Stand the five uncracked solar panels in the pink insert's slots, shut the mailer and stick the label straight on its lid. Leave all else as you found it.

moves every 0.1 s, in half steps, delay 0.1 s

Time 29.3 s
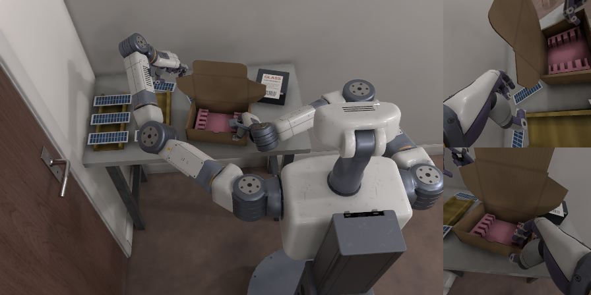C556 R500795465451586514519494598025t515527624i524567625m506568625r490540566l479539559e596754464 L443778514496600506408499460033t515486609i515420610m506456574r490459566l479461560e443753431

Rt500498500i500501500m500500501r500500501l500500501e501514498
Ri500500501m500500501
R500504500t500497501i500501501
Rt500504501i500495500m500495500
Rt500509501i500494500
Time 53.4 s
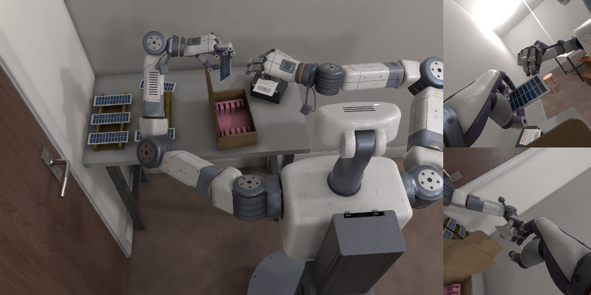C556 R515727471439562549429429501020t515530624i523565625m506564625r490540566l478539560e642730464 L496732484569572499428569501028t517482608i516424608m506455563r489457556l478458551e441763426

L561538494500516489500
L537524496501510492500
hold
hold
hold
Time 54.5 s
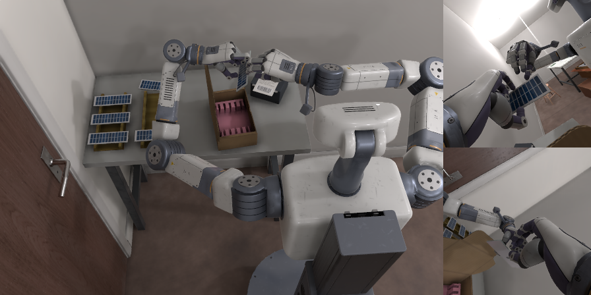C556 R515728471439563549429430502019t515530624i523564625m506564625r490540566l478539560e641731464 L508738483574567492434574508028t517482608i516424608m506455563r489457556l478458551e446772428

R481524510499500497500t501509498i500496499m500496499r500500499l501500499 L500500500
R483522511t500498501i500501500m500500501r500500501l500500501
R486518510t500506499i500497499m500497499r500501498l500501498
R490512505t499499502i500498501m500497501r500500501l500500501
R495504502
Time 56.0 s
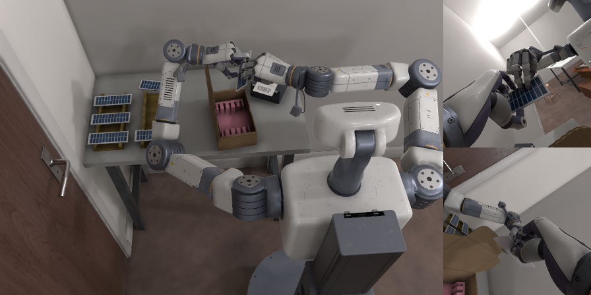C556 R510734474441564549428431503000t516540624i524554625m506553625r490540563l479539557e637734466 L508738483574567492434574507028t515482608i517424608m506455563r489457556l478458551e446772428

Rr500500497 Lt499500500i500501500
Rr500500497l500500498 Lt500502500i500498500
Rr500500497l500500498 Lt499505503i499495503
Lt500506505i499493506m500501503r500501502l500501501
Rm501490495r500501497l500501498 Li499495505m500501507r501503503l501503503
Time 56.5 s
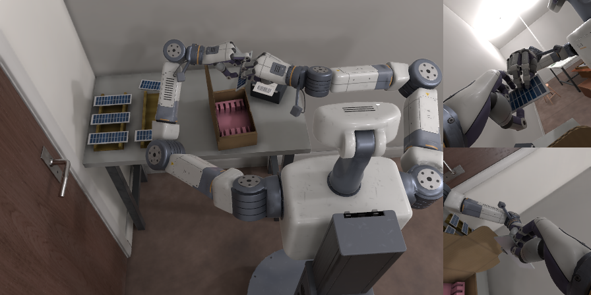C556 R510734474441564548428431503000t515540624i523554625m505553625r490540559l479540554e637734466 L508738483574567492433574508032t515485609i517421610m506455563r489457556l478458551e446772428

Lt500502502i499498502m500502507r500501505l501502505
Lm500501507r500501503
Rr499501499l500501499 Lm500500505r500499505
Lr500501505l500499503
L495496502r500501505
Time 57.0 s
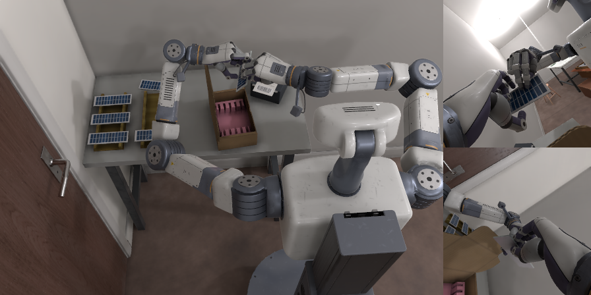C556 R510734474441564548428431503000t516540624i523554625m507553625r490541557l478541552e637734466 L508738483574567492434574508036t515488612i515417613m506457573r490459562l478461556e446772428

Rr500501499l500501499 L487488506m500500501l500500502
R505506498 L474478512499498502500l501500501
R515516495501500498500 L457468519499496504500l501500501
R522530493501498490500 L438466525496488505500t500498500i500502500l501501501
R526546492503494480500e527468489 L423474526492478510500t500494499i500507499m500500498r500500498l500501500e479458488
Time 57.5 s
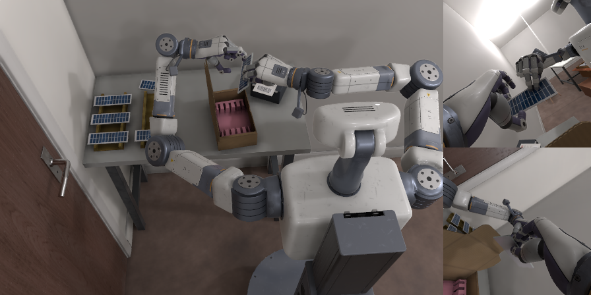C556 R512736474441565549427432503000t516540624i523554625m507553625r490542556l478542551e638735466 L501733486573568493432573506036t515488612i515417613m506457574r490460566l479460559e446768430

R521558495504490470500e522450486 L411486524489470513500t500498500i500502500m500499500r500499500l500501501e468458476
R511564500504490465500e505444487 L408496520488468515500t501495499i501505499m500500498r500500498l500500499e468462470
R498568506503490463500 L410506519488466515500t501492498i501508498m500500497r500500497l501500497
R488570511505490462500 L413514518488466517500t501490498i501510497r500500497l501499497
R478570514505490462500 L412524514488466517500t500505498i499495498m500500502r500500502l500500502
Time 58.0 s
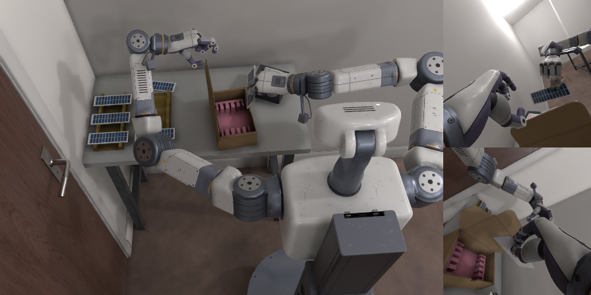C556 R515752474458578547411455494000t516540624i523554625m507553625r490542556l478542551e640725463 L479732492565576504426564479024t516480611i516427612m506456571r490460563l479461557e439759425

R471568515505490462500 L414532510488466515500r500500502l500500503
R467566516505490462500 L416538509488466515500i499491500r500500502l500500502
R464564517505488462500 L419544507488466517500r500500501l500500501
R465560520505490462500 L420550505488466517500
R468554518504490463500 L420556504488466515500e478496450
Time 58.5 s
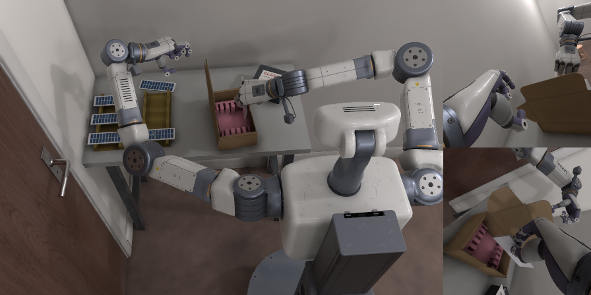C556 R508772479484586548402491483000t516540624i523554625m507553625r490542556l478542551e619712461 L454743495549586513430548448034t516487609i515420610m506456574r490460566l478461559e432756413

R474546514504490465500 L421562502488466515500
R481534510503492473500 L422564500488466517500
R490518505502496484500e470518502 L424566499488466517500
L424568499488466517500
R500502500 L427572497488466515500
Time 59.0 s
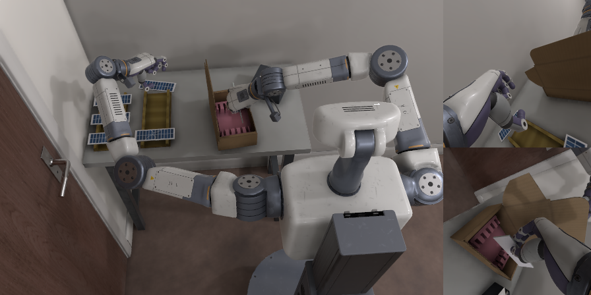C556 R504779481499587549403511478000t516540624i523554625m507553625r490542556l478542551e607714461 L435758495534593516442534426034t516487609i515420610m506456574r490460566l478461560e428756404

L427574497488466515500
Ri498490496m498489494r500501500 L425574497488466517500
L424574499488466517500
L423576500488466517500
L423574500488466515500
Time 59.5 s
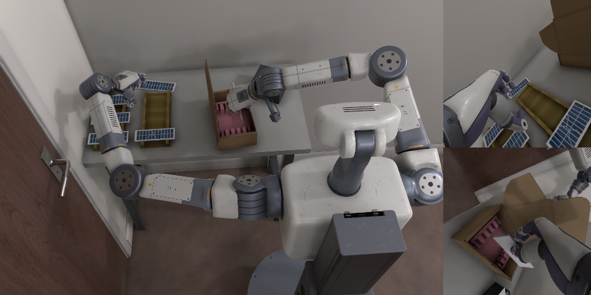C556 R504779481499587549403511478000t516540624i524554625m507553625r490543556l478542551e607715461 L415778494516598513464518408034t516487609i515420610m506456574r490460566l478461560e426756396

L424570499488466515500
L423568500488466517500
L425564503488468517500e504502512
L424562505488466517500e507508524
L430552505488470515500e509508529
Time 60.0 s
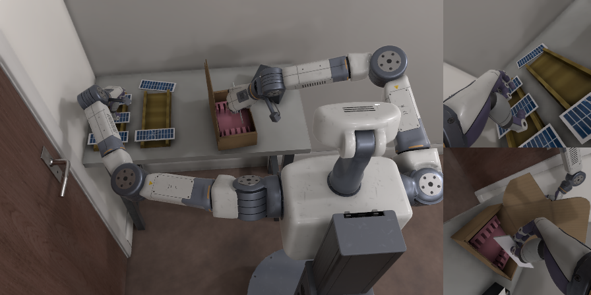C556 R504779481499587549403511478000t516540624i524554625m506553625r490543556l478542551e607715461 L394796494500600504491504400034t516487609i515420610m506456574r490460566l478461560e427758396

L445542506492476512500
L464522504495486507500
L487510502499494504500
hold
hold
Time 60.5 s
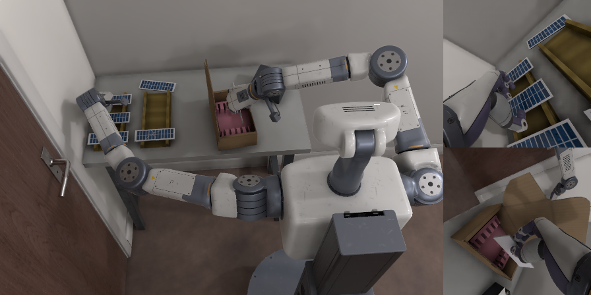C556 R504779481499587549403511478000t516540624i524554625m506553625r490543556l478542551e607715461 L384803495493600499506499400034t516487609i515420610m506456574r490460566l478461560e428760402

hold
R502506501 L496512499
R504512501e506514506 L495524496
R504516499e507524511 L496530494
R504516501502498501500e509526512 L498524495
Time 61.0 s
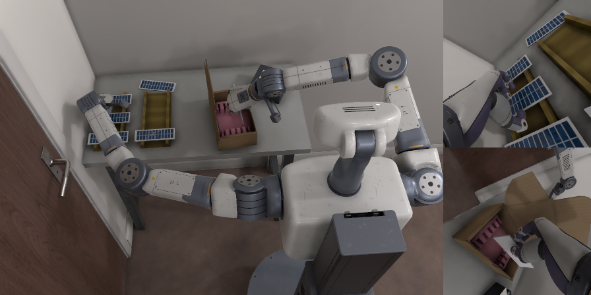C556 R505781481499587549403511478000t516540624i524554625m506553625r490543556l478542551e608718462 L383807494493600499506499400034t516487609i515420610m506456574r490460566l478461560e428761402

R506516502e509524510 L497516497
R506518500e507524509 L501510498t501495497i501505497
R506518500t501520492m499490495e506518506
R506518502e505512504 L500502500t501495498
R506516502 Lt499499500i500501500
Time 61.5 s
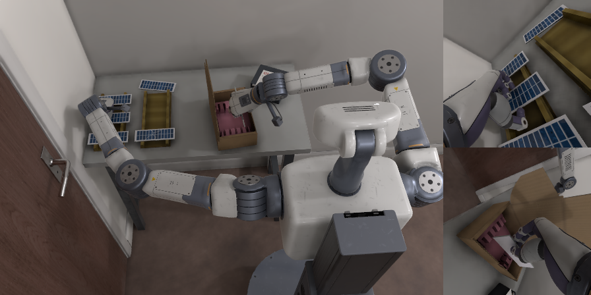C556 R506786481498587550403511477000t515540624i524554625m507553625r490543556l478542551e610723464 L383810493493600499506499400029t517483607i516423608m506456574r490460566l478461560e428762401

R506516500 L500498500t499495500i500506499m500500498r500500498l501500498
R506516500 Lt500490499i501510498m500500497r500500497
R506518502 L500496500t501488498i502511497m500500497l501499497
R504518501502500501500 Lt501487496i502512495m500500497r500500497
R504516501 Lm500500497r500500497l501500497
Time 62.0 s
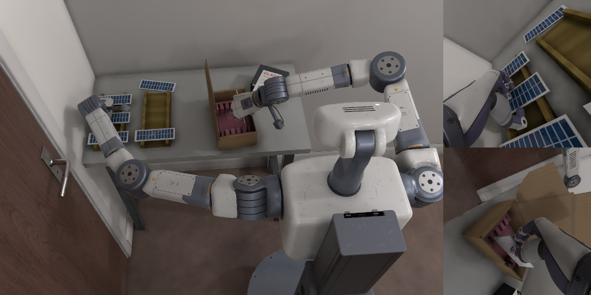C556 R507790482498587550403511477000t515540624i524554625m507553625r490543556l478542551e610725465 L383809493493600499506499400027t516482608i516424608m506456571r490460563l479461557e428762401

R504514499 L500500500t502487496i502513496m500500497l500500498
R502514501 Li502511497m500500497r500500497l500500498
R501512498 L500500500m500500497l500500498
R499508496
R500504494498500499500 L500498500t500487496m500500497r500499498l500499498
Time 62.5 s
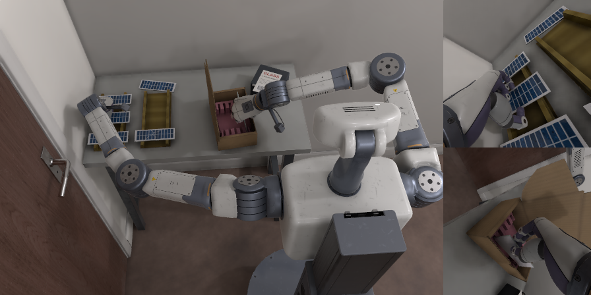C556 R508793481498586551403511477000t515540624i524554625m507553625r490543556l478542551e611726465 L383808493493600498506499400027t517482608i517425607m506456566r490460559l479460554e428761401

R501504496494500498500 L500496500
R499504502492502499500
R501504504490502499500 L500496500m500499498r500499498l500499499
R501506504490502499500
R501506504492500499500
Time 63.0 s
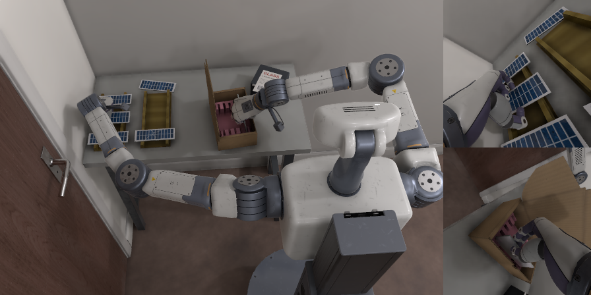C556 R508795481499590544403510478000t515540624i524554625m507553625r490543556l478542551e611729466 L383808493493600499506499400027t516482608i517425607m506455563r490459557l478459552e428761401

R501510504 Lt501486495r499498499l500499499
R503514503498500499500
R503516503
R501514503
R502514501
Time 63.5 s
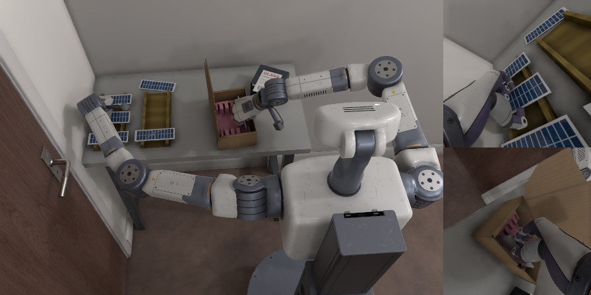C556 R508798482500591542403510477000t515540624i524554625m507553625r490543556l478542551e611731466 L383808493493600499506499400027t516482608i517425607m506455562r490457556l478458551e428761401

R502512501
R502508501
hold
hold
Rt501510496i499495498m499495497 L499496502
Rt501500500i500499500m500499500 L499492502
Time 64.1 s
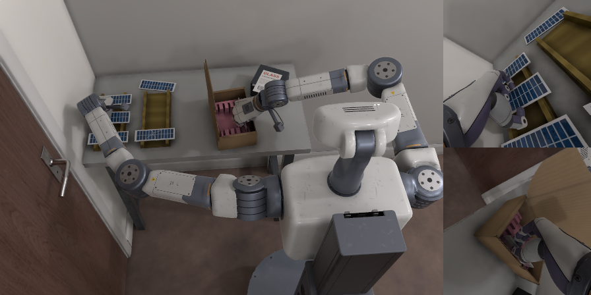C556 R509799482500591542403510477000t515540624i524554625m506553625r490543556l478542551e611732466 L383808493493600499506499400027t516482608i517425607m506455562r490457556l478458551e428761401

Rt500498500i500502500m500502500 L500482500
Rt500496500i500504500m500504500 L500472500
R500496500i500504500m500504500 L506450500501504498500
R500488500e499488497 L517432500502510494500t502486495i501511498
R500476500i500501500e501480496 L533416497506520489500
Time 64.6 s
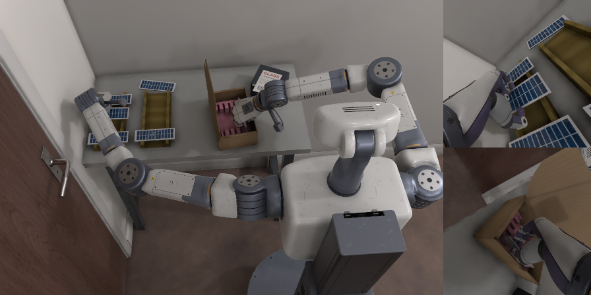C556 R509799482500591542403510477006t515536624i524558625m506557625r490543556l478542551e611732466 L384800494494600499504499400027t516482608i517425607m506455562r490457556l478458551e428759401

R500464500m500502500r500499502l500499501 L546410495510528484500
R502446501501500503500r500500504l501498505 L555406494512532483500
R503432499501502509500t500494500i500506500m500507500r500499504l500499503 L561408494512534483500
R508420494500504519500r500498506l501498506 L566412494512532483500
R512414491498508529500r500498505e557470495 L568414494510532482500
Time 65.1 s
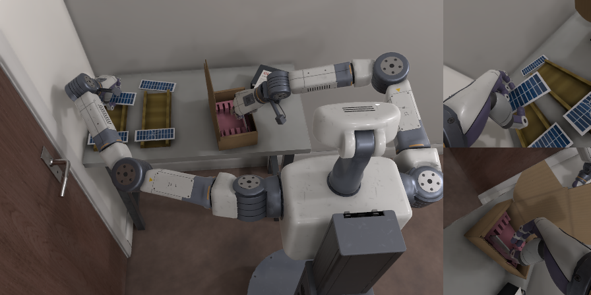C556 R509787482496590543403507478013t515533624i524561625m506562625r490542560l478541554e613726465 L397777493508599508479510403027t518482608i517424608m506455562r490457556l478458551e427755401

R514412490498510535500r500499504e564472493 L570416493510532482500
R515412488497510537500r500500502l500500502 L575418493510532482500
R514412484497510537500r500500502 L575422491512532483500
R515414482499510538500 L577424491512532483500e504490514
R514414479499510538500 L579428492512532483500e504488514
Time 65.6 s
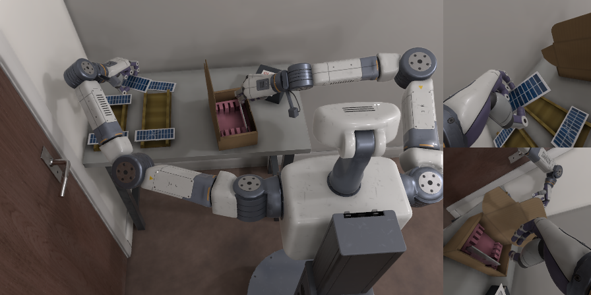C556 R512761478470585543405472488020t515530624i524564625m506565625r490540566l478539559e631721464 L419754491527595514453526415027t518482608i516424608m506455562r490457556l478458551e428752404

R514412478497510537500 L586430492510534482500
R514414478497510537500 L588436491512534483500
R514414479499510538500 L588438491512532483500
R514416479499510538500 L591446490512532483500
R513418481498510535500 L593450490512534483500
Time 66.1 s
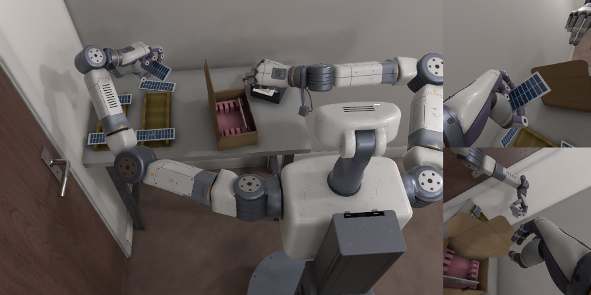C556 R515738473447571546419442496020t515530624i524564625m506565625r490540566l478539559e641729464 L442737488544589514436542436027t518482608i516424608m506455562r490457556l478458551e430751409

R510434484498508529500 L596458492514534484500
R508452490498506523500 L599464490514534484500
R504476495 L601474491512534483500e512514526
L603480492512534483500t500487494
L603490490514534484500
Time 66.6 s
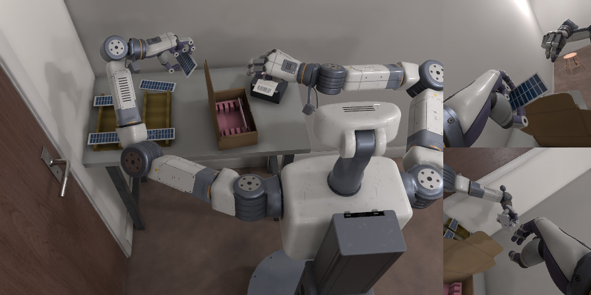C556 R516727470438562548429430500020t515530624i524564625m506565625r490540566l478539559e642734465 L466728486558581509428556460027t518482608i516424608m506455562r490457556l478458551e432754414

L603502490514534484500
R500500500 L605514493514534484500
L605524493514532486500
L602536494514532486500e530544530
L596544494514530486500
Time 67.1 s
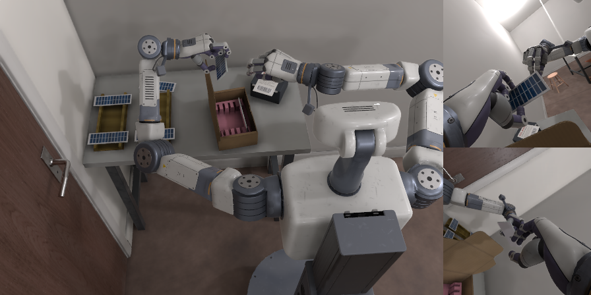C556 R516727470438563548429430500020t515530624i524564625m506565625r490540566l478539559e642734465 L493731483569572500428569490027t518481607i516423608m506455562r490457556l478458551e439764422

L576542495510524489500
L554534496507516492500
L528518499
L509506499501502498500
L500500500
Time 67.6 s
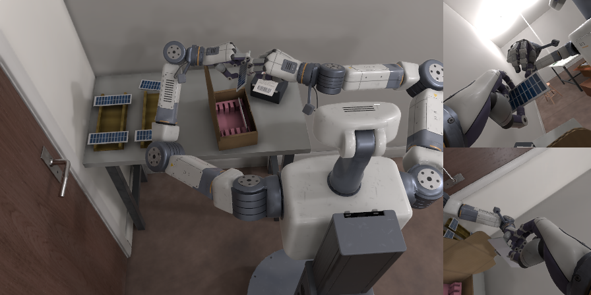C556 R516727470438563548429430500020t515530624i524564625m506565625r490540566l478539559e642734465 L508738482574567493433574506027t518481607i516423608m506455562r490457556l478458551e445773427

hold
hold
R490502505496502494500t500502500i499499500m500498500e490476499
R480506508492504487500t500509498i499496499m500495498r500500498l501500499
R475510510492504487500t500503499i500499499m500498499r499500500l501500500
R475516510493502489500t501509498i500496499m500496499r500500498l500500498
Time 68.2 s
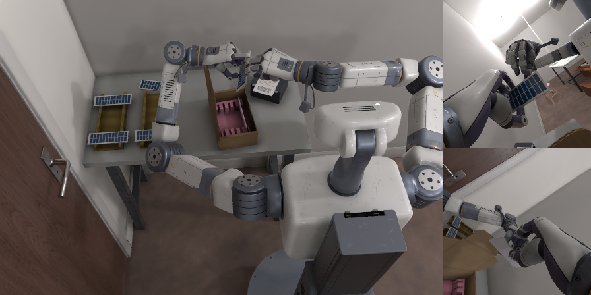C556 R513728471444568546424435504011t515535623i523562624m506561624r490540565l479539559e639728464 L508738482574567493433574506027t518481607i516423608m506455562r490457556l478458551e445773427

R481520512t500499501i500501501m500500501r500500501l500500501 Lt499488495
R483520511t500505499i499498500m500497499r500500498l500500499
R489516507t499499502i500498501m500497501r500500501l500500501
R494508504t499501501i500497500r500500501
R497504501i501497500m500497501
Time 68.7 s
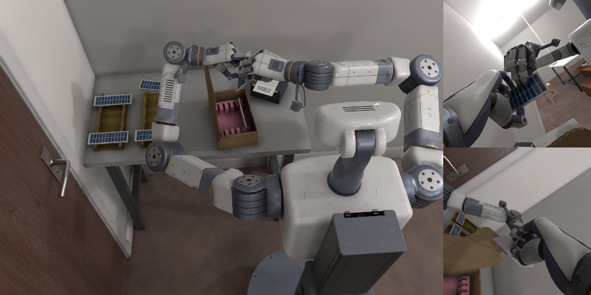C556 R510733474445570545423437506007t515537624i523559625m506558625r490540565l478539559e635730465 L508739482574567493433574506027t517481607i516423608m506455562r490457556l478458551e445773427

Rt500503500i500496500m500495500
Rt500504500i500496500m500495500
Rt500504500i500496500m500495500
Rt500499500i500496500m500500499
Ri500495500m500501499
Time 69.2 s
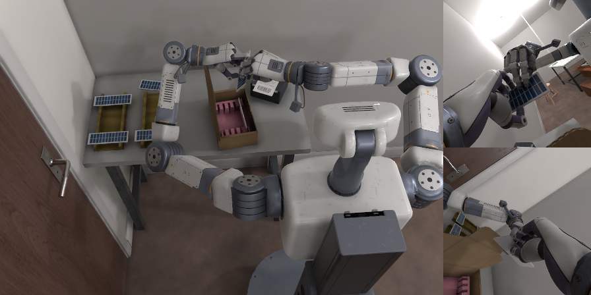C556 R509733474445570545423436506001t515538625i524555625m507554626r490540566l478539559e635730465 L508739482574567493433574506027t517481607i516423608m506455562r490457556l478458551e445773427

Rt501508497i499498499m499496498
Rt502518494i498496498m499491497r500500497l501500498
Rt503526490i498493496m499488495
Ri498491495r500500497l501501497 Lt500494498i501507499
Rm499488494r500500497 Lt499500500i500501500
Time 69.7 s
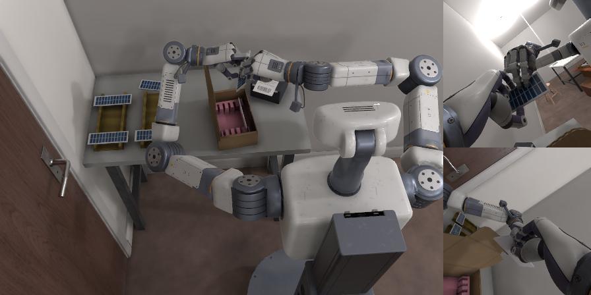C556 R509733474445570545423437506000t515541624i523554625m507554625r490540563l479539557e635730465 L508738482574567493433574506027t517481608i516423608m506455562r490457556l478458551e445773427

Rt502522491i498490496r500500497l501500498 Lt500502500i500498500
Rr500500497l500500498 Lt499503500i499496504
Lt498508505i499492509m500501503r500501502l500501501
Rr500501497l500500498 Li499495506m500501507r501503503l501502505
Lt499504504i500499501m500502507r500501505l500501503
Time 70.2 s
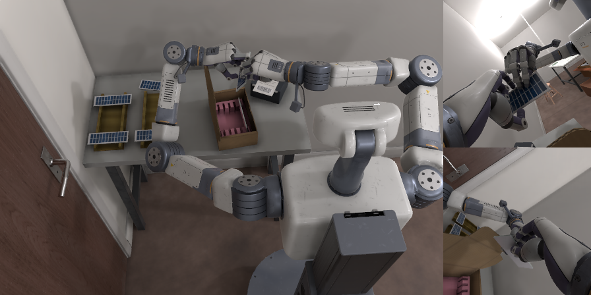C556 R509733474445570545423437506000t515541624i524555625m506553626r490540559l479540554e635730465 L508738482574567493433574506038t515488611i515415616m506456565r490458557l478459552e445773427

Rr500501498l500501498 Lm500501507r500501503l501502505
Lt500499500i500502498m500500505r500499505l500500503
Rm499487493r499501498l500501498 Lm500499504r500501505
L496496501r500501505l500500502
L488488504
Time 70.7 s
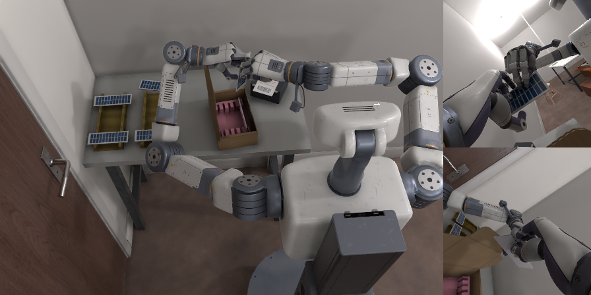C556 R509733474445570545423436506000t515541624i524554625m507553625r490541557l478541552e635730465 L508738482574567493433574506036t515489612i515418613m506457573r490459564l478460557e445773427

R505504498501500498500r500502499l500501499 L474478512
R515514493 L458470517499496502500l501500501
R527530490501498492500 L438468518495488507500t500498500i500502500l501501501
R536550487505492480500 L420474516492478512500t501494499i501506499m500500499r500500498l501500500
R533564491506488470500 L408484514489472513500t500498500i500502500m500500501r500499500l500501501
